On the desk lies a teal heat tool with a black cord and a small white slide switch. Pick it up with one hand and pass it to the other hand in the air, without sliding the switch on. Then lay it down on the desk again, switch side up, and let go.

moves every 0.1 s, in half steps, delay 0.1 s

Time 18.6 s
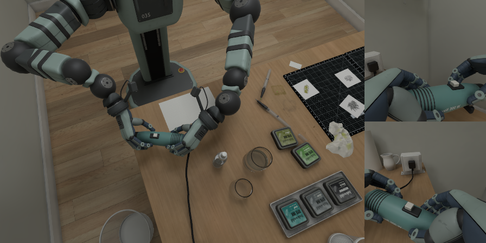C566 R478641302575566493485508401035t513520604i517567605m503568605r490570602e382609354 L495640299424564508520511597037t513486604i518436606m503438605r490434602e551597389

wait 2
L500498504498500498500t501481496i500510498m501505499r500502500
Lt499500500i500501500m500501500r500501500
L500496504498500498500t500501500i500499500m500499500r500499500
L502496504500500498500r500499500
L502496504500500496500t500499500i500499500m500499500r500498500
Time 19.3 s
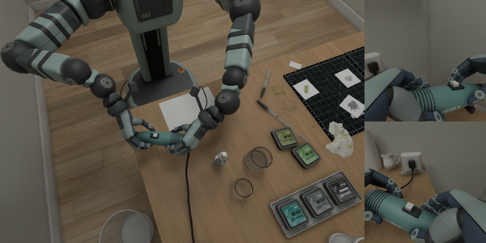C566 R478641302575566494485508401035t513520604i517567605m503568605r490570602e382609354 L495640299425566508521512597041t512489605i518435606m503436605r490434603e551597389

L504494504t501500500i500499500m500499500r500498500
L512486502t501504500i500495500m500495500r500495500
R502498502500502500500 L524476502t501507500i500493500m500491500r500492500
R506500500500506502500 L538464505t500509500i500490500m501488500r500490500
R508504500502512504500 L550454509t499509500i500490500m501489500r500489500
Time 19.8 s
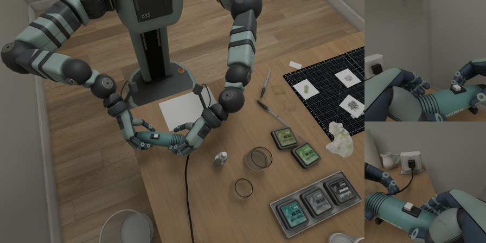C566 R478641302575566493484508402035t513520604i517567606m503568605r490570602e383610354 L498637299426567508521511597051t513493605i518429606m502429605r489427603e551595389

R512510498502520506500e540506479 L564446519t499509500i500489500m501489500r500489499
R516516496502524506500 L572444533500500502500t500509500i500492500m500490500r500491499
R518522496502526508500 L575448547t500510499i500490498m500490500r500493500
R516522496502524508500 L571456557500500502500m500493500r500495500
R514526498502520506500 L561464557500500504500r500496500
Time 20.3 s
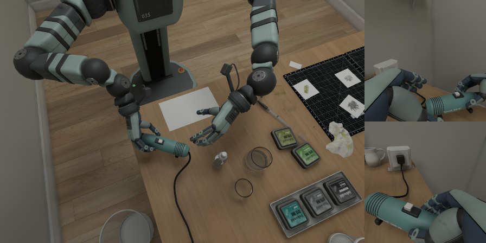C566 R482646300568571481465509407035t512520604i517567606m503568605r490570602e393610348 L516623306425566508520512597081t513507604i518414605m503413605r489412602e562587397

R508530498502514504500 L551470553r500498500
R504528500500508502500 L541476543500502502500t500501500
R500520502 L532480532
R498510502500502500500 L518490520
hold
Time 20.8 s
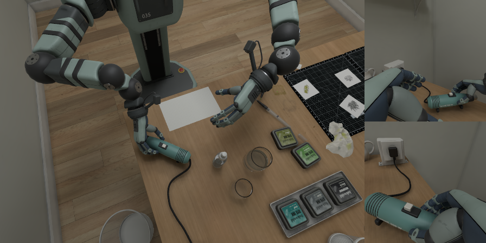C566 R483654299564573477457509410035t512520604i517567606m503568605r490570602e400612346 L528617316424565508520512597081t512510603i518411604m503411605r489410602e573581409

hold
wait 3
R498494500 L496498502
hold
hold
hold
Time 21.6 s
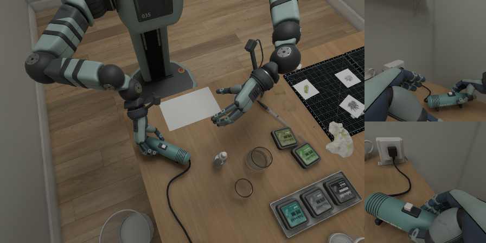C566 R483653299564573477457509410035t512520604i517567606m503568605r490570602e400612346 L528617317424565508521512597081t512510603i518411604m503411605r489410602e573581410

hold
R500502504498502502500
R500506504498504504500
R500508504498504506500
R500508504498504506500
R500508504
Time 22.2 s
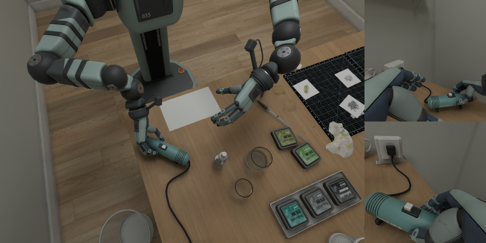C566 R483655299562575475455507411035t512520604i517567606m503568605r490570602e402612345 L527617317424565508521512597081t512510603i518411604m503411605r489410602e573581410

R500506504
R498506504
R498510504
R498512502t504531487i500480495r498496499
R500498502
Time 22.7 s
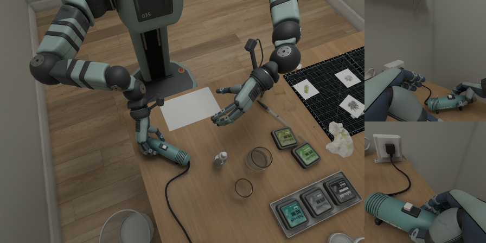C566 R483657300561575473454506411035t513519604i517567606m503568605r490569602e403612345 L528617317424565508521512597081t512510603i518411604m503411605r489410602e573581410

hold
hold
hold
hold
hold
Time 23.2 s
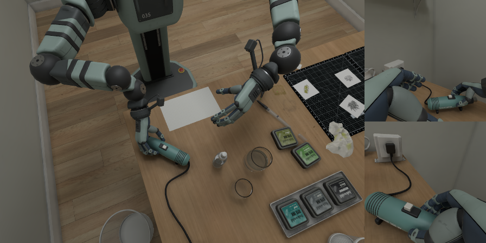C566 R483657300560575474454506411035t513519604i517566605m503567605r489569601e404612345 L528617317424565508521512597081t512510603i518411604m503411605r489410602e573581409

R498498500502500500500t502519495i500489498m501493498r500498500
R498498500502500502500t500502500i500499500m500499500r500499500
Rt500499500i500501500m500501500r500501500
R500498502502500502500e508488498
R500498504502500504500t500500499i500501500m500501500r500502500e510484496
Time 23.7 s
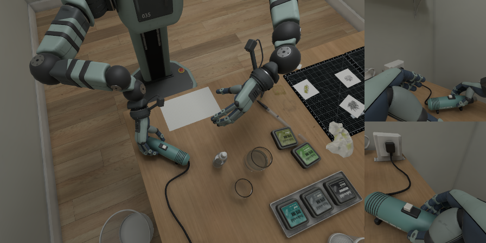C566 R483657299560576475454506411039t513516605i517568605m503568606r490569601e404612345 L527617317424565508521512597081t512510603i518411604m503411605r489410602e573581410

R498494504i500501500m500501500r500502500e506482496
R490486506t501496500i500505500m500505500r500505500e496478500
R482472508t501489500i500508500m500509499r500508500e488466500
R468458512t500486500i500510500m501511499r500510500e478448504
R454448513t500486500i500510500m501510500r500509500e462444513
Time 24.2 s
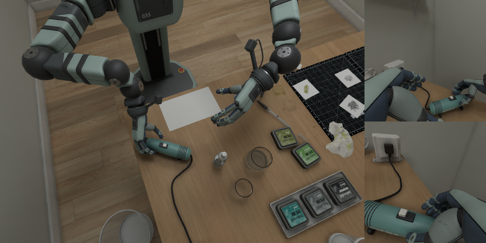C566 R481653300558577475454506411051t513510604i517574606m503575605r490576602e404605345 L527617317424565508521512597081t512510603i518411604m503411605r489410602e573581410

R436440513t499488500i500509500m501510500r500509500e444436525
R422442509t500489500i500510499m500510500r500509501e428442537
R414448503500502498500t500490499m500507500e415460547
R412458497500500496500t500493499i500504499r500504500
R416466493498500498500
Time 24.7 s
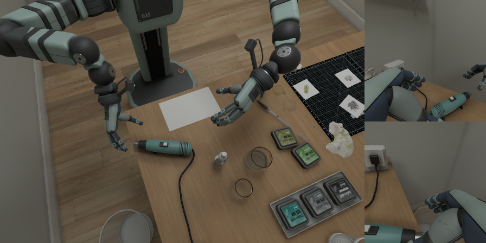C566 R461639302559577475454507412080t513492604i517588604m503589605r489589602e387591353 L527617317424565508521512597081t512510603i518411604m503411605r489410602e573581410

R426474493498500498500
R442480495
R456482495
R476490498
hold
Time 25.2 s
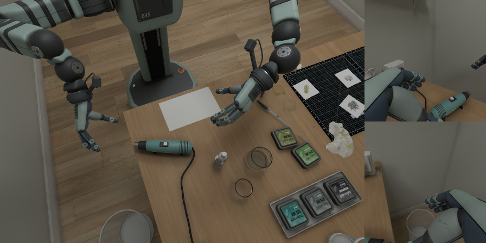C566 R445633300560576474454507411080t512489603i517589604m503590605r489590602e371593364 L527617317424565508521512597081t512510603i518411604m503411605r489410602e573581409

R500498502
hold
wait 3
R502500502
hold
hold
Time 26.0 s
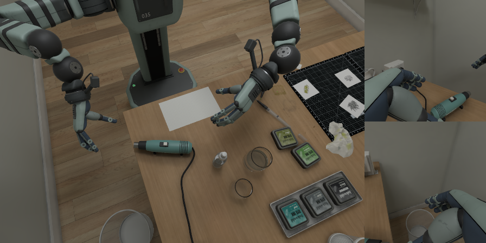C566 R445633300560576474454506411080t512489603i517589604m503590605r489590602e370594365 L527617317424565508521512597081t512510603i518411604m503411605r489410602e573581409

hold
hold
hold
hold
hold
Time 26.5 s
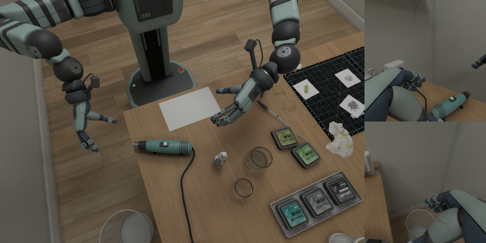C566 R445633300560576474454506411080t512489603i517589604m503590605r489590602e370594365 L527617317424565508521512597081t512510603i518411604m503411605r489410602e573581409

hold
hold
hold
hold
hold
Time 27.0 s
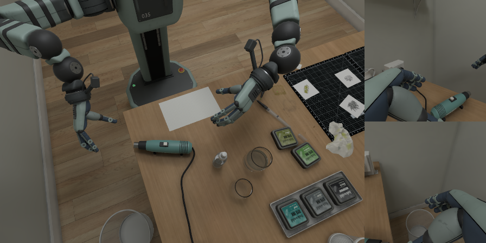C566 R445633300560576474454506411080t512489603i517589604m503590605r489590602e370594365 L527617317424565508521512597081t512510603i518411604m503411605r489410602e573581409

done
